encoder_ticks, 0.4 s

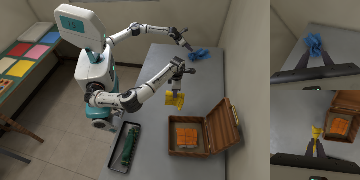R joints 120 32 -111 77 116 -92 50, 528 -208 227, 0 0 -100, -17 -99 0, 12. L joints 93 35 -101 54 76 -49 35, 770 349 123, 64 9 -76, 13 -99 0, 49. Torso joints 311. Base. Camera 380 -800 1052, -9 63 -77, 99 -3 -15
3416,2412,784,2924,3363,1001,2621,12,3110,2445,900,2662,2907,1487,2448,49,311,0,0,2048

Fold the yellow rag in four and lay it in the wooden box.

3412,2420,770,2881,3359,996,2569,7,3109,2445,900,2662,2907,1488,2448,49,312,0,0,2048
